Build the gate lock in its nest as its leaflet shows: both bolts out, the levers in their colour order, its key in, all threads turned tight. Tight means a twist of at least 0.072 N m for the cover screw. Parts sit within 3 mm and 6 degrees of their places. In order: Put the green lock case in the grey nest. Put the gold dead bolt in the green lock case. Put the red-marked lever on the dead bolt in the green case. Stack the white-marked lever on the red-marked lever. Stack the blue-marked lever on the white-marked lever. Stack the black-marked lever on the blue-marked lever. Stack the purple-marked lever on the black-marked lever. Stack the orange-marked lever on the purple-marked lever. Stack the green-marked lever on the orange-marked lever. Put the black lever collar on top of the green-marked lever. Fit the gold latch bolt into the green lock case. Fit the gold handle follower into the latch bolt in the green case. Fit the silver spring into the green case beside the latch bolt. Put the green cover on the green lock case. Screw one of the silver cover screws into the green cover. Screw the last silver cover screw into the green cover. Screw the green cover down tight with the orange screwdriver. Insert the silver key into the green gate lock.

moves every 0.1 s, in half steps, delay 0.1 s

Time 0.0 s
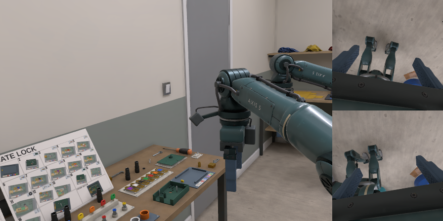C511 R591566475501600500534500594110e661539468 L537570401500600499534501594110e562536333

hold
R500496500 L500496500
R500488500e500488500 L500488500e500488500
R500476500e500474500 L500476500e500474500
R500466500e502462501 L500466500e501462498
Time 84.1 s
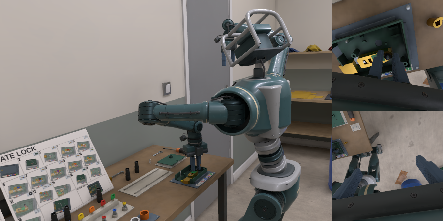C511 R590521660501600500558500581110e655494634 L531639569500600500591500542019e482554518

L500490500
L500474500
L485464502504482501500
L456466502507450504500e494476461
L429474501509420507515e493484448
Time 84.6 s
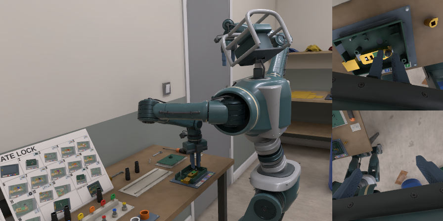C511 R590521660501600500558500581110e655494634 L528633569500600502587500550019e482550514

L415484501508402508500e495492451
L408488502507394512500e496494462
L404490501506392514500
L405490499504394516500
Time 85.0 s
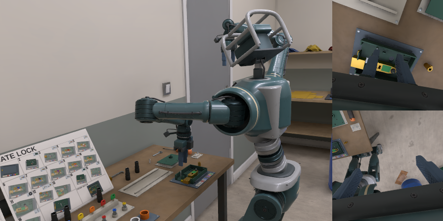C511 R589521660501600500558500581110e655494634 L510629569490599503532500595034e481549505

L404492496500392515500e501498498
L408492495496392515500
L408490493494392515500
L409492492492402512500
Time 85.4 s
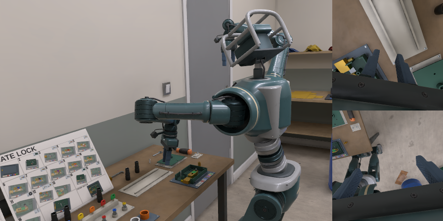C511 R590521660500600500558500581110e655494634 L490628569480598490455500589034e481549506

L405494492493418509500e502498517
L402494494495446505500
L395494498497476503500
L393498497
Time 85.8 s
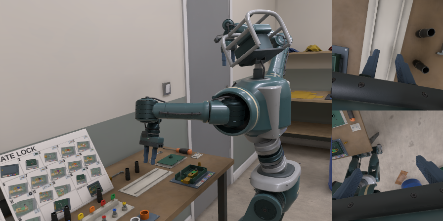C511 R590521660501600500558500581110e655494634 L469626567485596476417501555034e481550509

L391498497
L389498496
L389500496
L393508496
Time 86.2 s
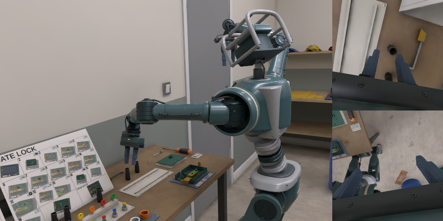C511 R590521660501600500558500581110e655494634 L446626566485596475416501554034e481553513

L399520497
L418536498
L449556498
L475556499
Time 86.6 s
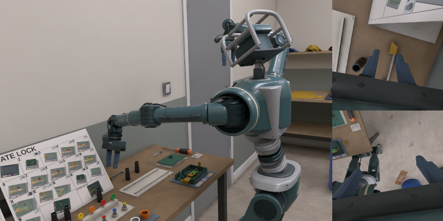C511 R589521660501600500558500581110e655494634 L427631565485596475416501554034e485561525

L491532502
hold
hold
L498500499500500500500
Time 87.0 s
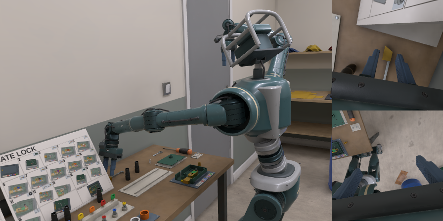C511 R590521660501600500558500581110e655494634 L425637566484596476417500555034e486564528

hold
hold
L501502502
hold
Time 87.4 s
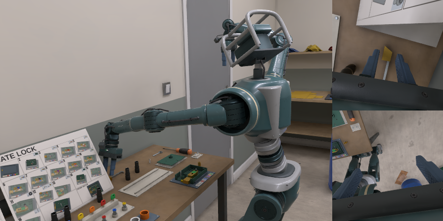C511 R590521660501600500558500581110e655494634 L425637566484596476417500555034e486565528

hold
L500522500
L499540502
L499538502
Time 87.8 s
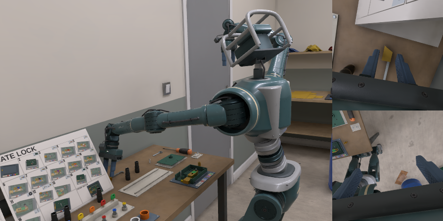C511 R590521660501600500558500581110e655494634 L425641566484596476417500555034e488568530

L498518499
hold
hold
L500500500
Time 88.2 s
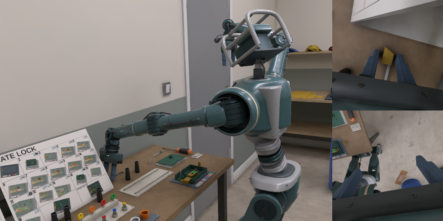C511 R590521660501600500558500581110e655494634 L425644566484596476417500555034e488569532

hold
L500500500500500500466
hold
hold
hold
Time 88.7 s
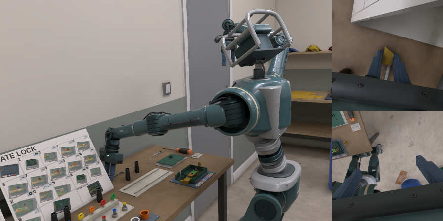C511 R590521660501600500558500581110e655494634 L425644566484596476417500555019e488569532

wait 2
L500498500
L500484500
L500468500e489472487
L500456500
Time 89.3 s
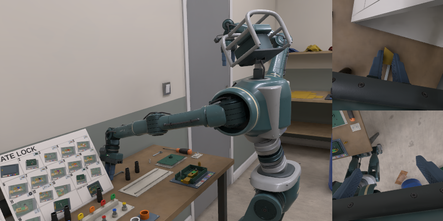C511 R589521660501600500558500581110e655494634 L425642566484596476417500555018e487567530

L499450502
L500450500
L506450502
L531452502
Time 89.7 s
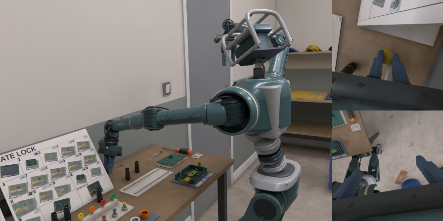C511 R590521660501600500558500581110e655494634 L425632566484596476417500555018e485560526

L560458502e479450440
L585474501
L601490503
L609498505
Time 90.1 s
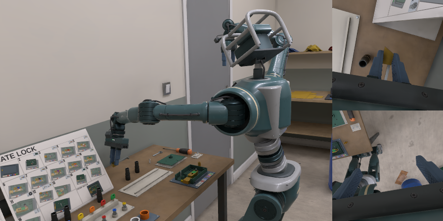C511 R590521660500600500558500581110e655494634 L439624566483596476417500555018e482552514

L607500504
L607500504
L607502504e499490487
L607502504e501488498
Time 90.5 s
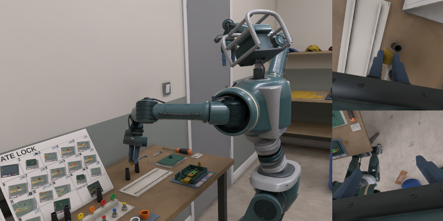C511 R589521660501600500558500581110e655494634 L461624567483596476417500555018e481549509

L600500505e501492504
L565500503e501494504
Le501496504
L502502501
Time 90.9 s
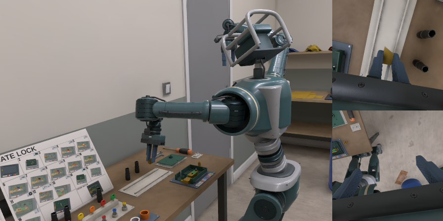C511 R590521660501600500558500581110e655494634 L478624568484596476417500555018e481548509

hold
B499500500
B490500500
B476500500
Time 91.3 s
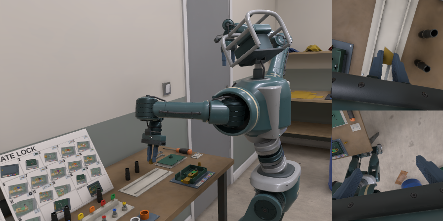C511 R590521660501600500558500581110e656494633 L478625567484596475417500555018e482548509

L503498497501500502500 B464501500
B462501500
B472501500
B488500500
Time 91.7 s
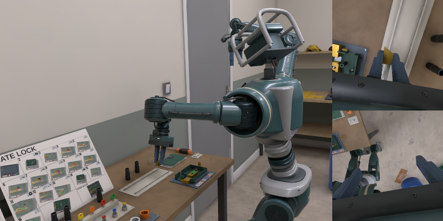C511 R602521650500600500558500581110e667494625 L490624559483596476417499555018e494548500

hold
L497502503
hold
hold
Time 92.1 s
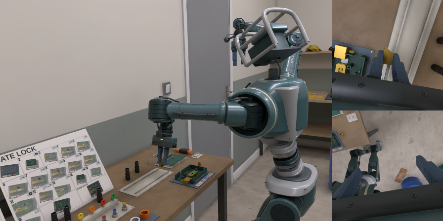C511 R602522651501600499558500581110e667494625 L490625558484596476416500555018e494548500

hold
hold
L497506458
L497510414500502500500
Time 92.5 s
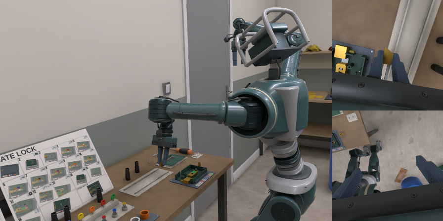C511 R602521651501600500558500581110e667494625 L490625558483596476417499555018e494548497

L496512393
L496512395500502500500
L498514396498502499500e515500398
L497514398e522500404
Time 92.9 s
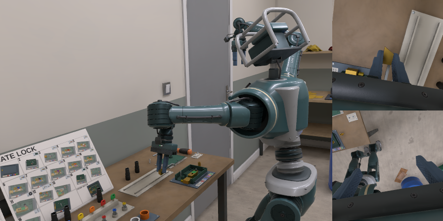C511 R602521650501600500558500581110e667494625 L489627536483596477417499556018e495549475

L496522401498502499500e527508410
L496534410e529514417
L498550439
L500558471
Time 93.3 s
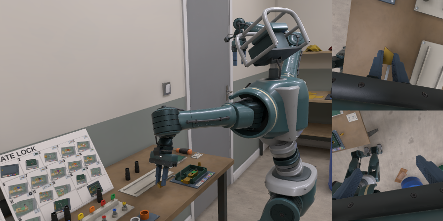C511 R602521650501600500558500581110e667494625 L489633516483596476418500557018e501551459

L500540492
hold
hold
hold
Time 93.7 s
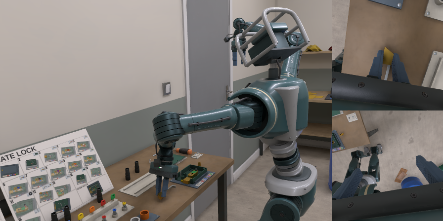C511 R602521650501600500558500581110e667494625 L489640514483596476418500557018e500553460

L500508500501502498500
L498518499
L498520499e501514496
L500514500e502514494
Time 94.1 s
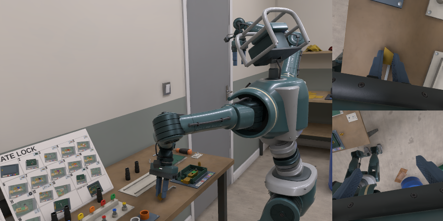C511 R602521650501600500558500581110e667494625 L489642514484596476419501558018e500555460

L500506500502500501500e503512497
hold
hold
hold
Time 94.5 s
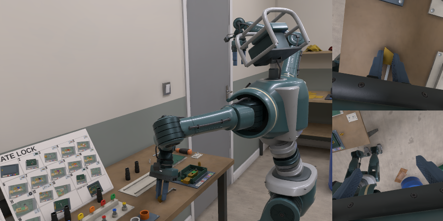C511 R602521650501600500558500581110e667494625 L489644514483596477419500558018e501556459

L500502500
hold
hold
L500504500500500500510
L500504500500500500508
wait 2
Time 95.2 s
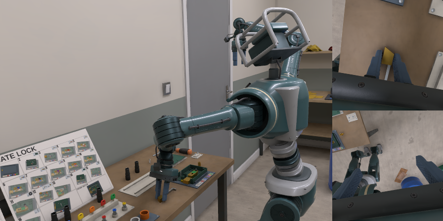C511 R602521650501600500558500581110e667494625 L489644514483596477419500558026e500556460

L500484500
L500456500
L499440498508500494500
L497444495521500485500
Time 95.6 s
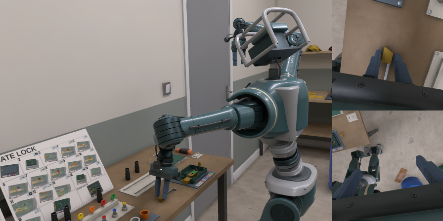C511 R602521650501600500558500581110e667494625 L489638514484596477419500558026e502554456

L496472493529500479508
L496510493531500477500
L496528493524500482500
L497518495513500491500
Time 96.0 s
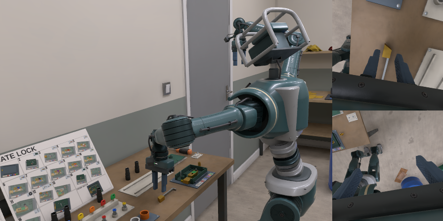C511 R602521650501600500558500581110e667494625 L488635512498600497419500558034e509555445

hold
hold
hold
hold
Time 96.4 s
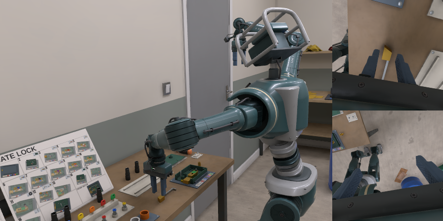C511 R602521650501600500558500581110e667494625 L488636512500600500419500558034e510555444

hold
L500522500
L500540500
L500536500
L499518502
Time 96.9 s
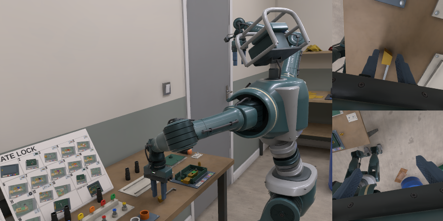C511 R602521650501600500558500581110e667494625 L488642512500600500419500558034e508556446

hold
hold
hold
L500500500500500500466
hold
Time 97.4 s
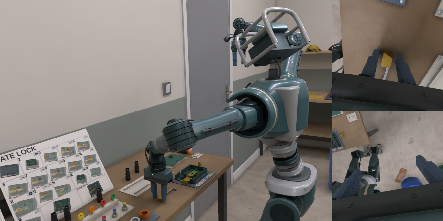C511 R602521650501600500558500581110e667494625 L488643512500600500419500558030e508556446

hold
hold
hold
hold
L501492498
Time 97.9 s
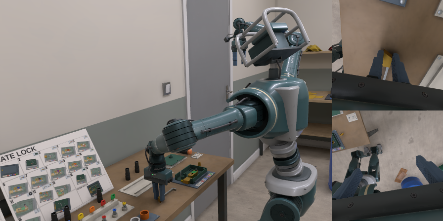C511 R602521650501600500558500581110e667494625 L488643512500600500419500558018e508556446

L501478498
L500464500
L499458502
L505456514e498486499
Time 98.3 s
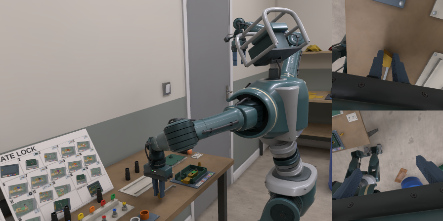C511 R602521650501600500558500581110e667494625 L488637512500600500419500558018e510555444

L516454533e488484513
L528462555e475488537
L538482575e464492554
L541494584e458494569
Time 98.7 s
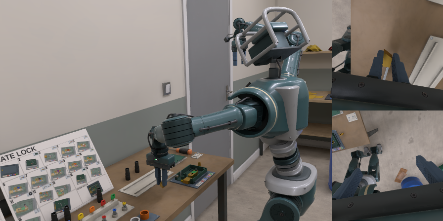C511 R602521650501600500558500581110e668494625 L493630523500600500419500558018e505553451

L543498586e460494578
L543500586e463494581
L545500587
L540506580
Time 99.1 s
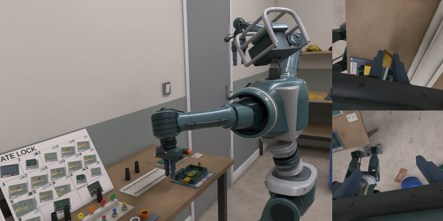C511 R602521650501600500558500581110e667494625 L502629541500600500419500558018e497552469

L535520568
L524520548
L512512524
L503502505
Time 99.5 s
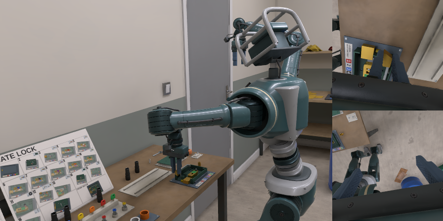C511 R602521651501600500558500581110e668494625 L507633551500600500419500558018e494554481

hold
L498498499500498500500
hold
L500500500500500500500
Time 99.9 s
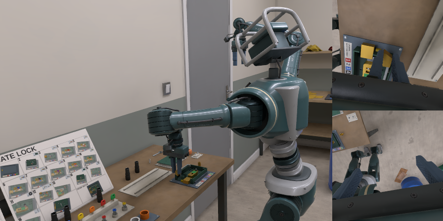C511 R602521650501600500558500581110e668494625 L507633551500600500418500557018e494554481

L500504500
L501510498
L501512498
hold
